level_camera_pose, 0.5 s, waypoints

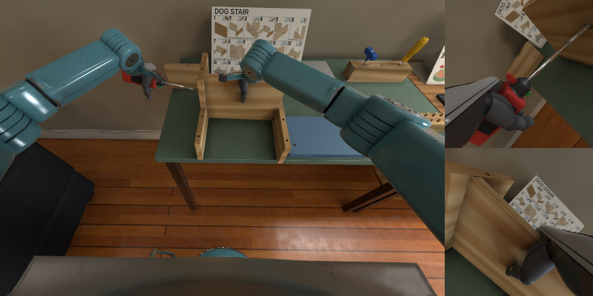R 75 431 520, 0 100 3, 5 -3 100, 11, tips 16 23 124, 21 49 125, 5 50 125. L -263 425 535, -22 98 -2, -7 -4 -100, 0, tips 20 -24 126, 20 -37 102, 5 -34 91. Base. Camera 1366, 0 83 56, 100 0 0
R519608380500600503505497600011t500500500i500500500m500500500 L434606384478598498493496400000t500500500i500500500m500500500 B500500500

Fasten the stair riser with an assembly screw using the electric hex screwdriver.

R519608380500600502505498600000t505545480i496470481m500485491 L435611384487599497492496400000t504483498i499507495m499507484
